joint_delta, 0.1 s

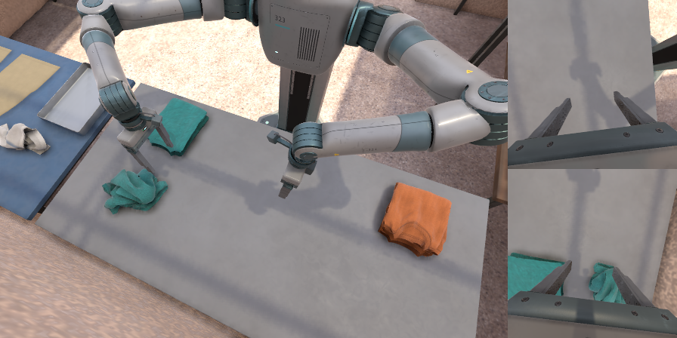R joints 102 53 -99 103 96 -80 -39, 628 -297 202, 11 11 -99, 99 -2 11, 100. L joints 114 36 -113 113 106 -69 -19, 547 134 202, 0 -11 -99, -100 1 0, 104. Torso joints 692. Base. Camera 855 193 979, -35 -21 -91, -39 92 -6

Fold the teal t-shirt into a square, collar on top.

R490530505457497506426500 L500500504503503503503500 B500500500
